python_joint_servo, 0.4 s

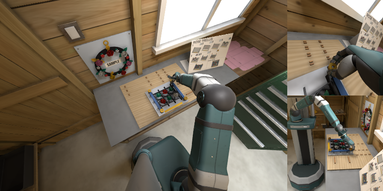R joints -54 54 85 2 23, 439 576 869, -14 21 -97, 81 59 0, 21, tips 15 25 124, 24 61 125, 7 62 125. Torso joints 654. Base. Head 63 63. Camera -31 230 1585, 21 41 -89, 89 -45 0
arm.servo_j([-0.950, 0.941, 1.476, 0.034, 0.405])
arm.gripper.move(0.021)
arm.move_thumb(0.015, 0.025, 0.124)
arm.move_index(0.024, 0.061, 0.125)
arm.move_middle(0.007, 0.062, 0.125)
torso.move(0.654)
base.move(0.000, 0.000, 0.000)
head.move(1.099, 1.098)

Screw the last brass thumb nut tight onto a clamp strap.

arm.servo_j([-0.965, 0.951, 1.426, 0.105, 0.154])
arm.gripper.move(0.034)
arm.move_thumb(0.014, 0.020, 0.125)
arm.move_index(0.024, 0.070, 0.125)
arm.move_middle(0.010, 0.071, 0.125)
base.move(0.000, 0.000, -0.001)
